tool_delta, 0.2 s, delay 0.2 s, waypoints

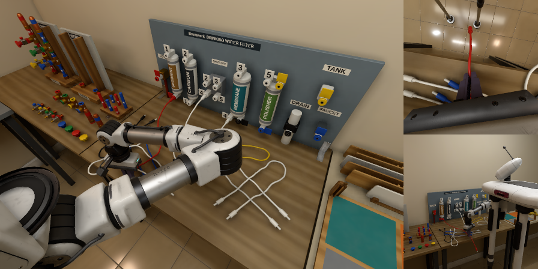R -298 653 405, -1 100 -10, -99 1 16, 4. Base. Camera 684, -3 72 69, 100 4 0

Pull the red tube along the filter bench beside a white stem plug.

R481474402500501500496 B500500500
